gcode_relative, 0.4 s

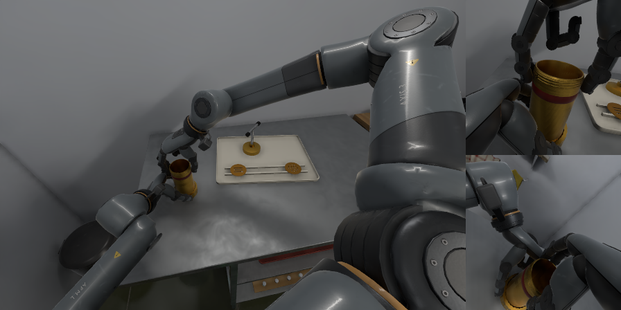R 528 -116 930, 0 -1 -100, 57 82 0, 58, tips 16 9 124, 27 84 125, 6 83 125, -14 42 56. L 527 -111 842, -4 -72 -69, -99 10 -4, 63, tips 17 -6 124, 27 -82 124, 6 -89 124, -14 -43 57. Base. Head -32 42. Camera 120 -44 1332, 63 -39 -67, -53 -85 0

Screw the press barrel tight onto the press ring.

T1 G91 G1 X-0.5 Y0.4 Z-0.2 A-0.2 B0.6 C41.8 S67.8
T1 M100 (thumb) -0.1 -3.3 0.1
T1 M100 (index) 0.7 2.0 0.1
T1 M100 (middle) 0.0 4.6 -0.9
T1 M100 (ring) -0.1 -1.9 8.3
T2 G91 G1 X0.0 Y0.0 Z0.0 A0.0 B0.0 C0.0 S48.0
